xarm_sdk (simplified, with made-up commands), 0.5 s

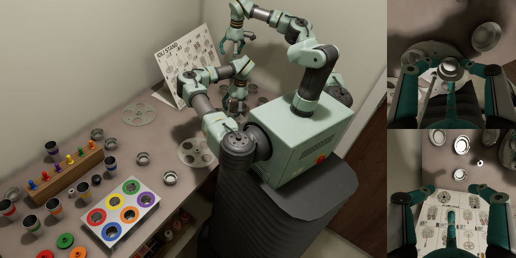R 627 -248 214, 0 0 -100, -1 100 0, 74, tips 0 -45 146, 39 23 147, -39 22 147. L 413 -119 66, -2 5 -100, 18 -98 -5, 47, tips 0 29 146, 29 -16 146, -28 -17 146. Base. Camera -311 625 969, 57 -40 -72, -54 -84 4
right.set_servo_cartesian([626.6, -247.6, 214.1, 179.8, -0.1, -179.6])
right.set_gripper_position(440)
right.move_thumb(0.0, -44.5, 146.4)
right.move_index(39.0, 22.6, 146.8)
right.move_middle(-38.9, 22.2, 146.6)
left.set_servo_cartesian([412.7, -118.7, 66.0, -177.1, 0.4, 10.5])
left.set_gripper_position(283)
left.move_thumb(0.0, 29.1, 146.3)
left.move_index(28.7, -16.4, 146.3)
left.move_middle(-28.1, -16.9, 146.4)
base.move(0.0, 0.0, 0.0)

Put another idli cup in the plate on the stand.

right.set_servo_cartesian([626.6, -247.6, 214.2, 179.8, -0.1, -179.6])
right.set_gripper_position(443)
right.move_thumb(0.0, -45.6, 146.4)
right.move_index(39.3, 22.8, 146.8)
right.move_middle(-39.1, 22.5, 146.6)
left.set_servo_cartesian([411.9, -118.7, 56.7, -177.1, 0.4, 10.5])
left.set_gripper_position(195)
left.move_thumb(0.0, 21.2, 144.3)
left.move_index(18.8, -12.3, 143.3)
left.move_middle(-17.4, -11.4, 143.4)
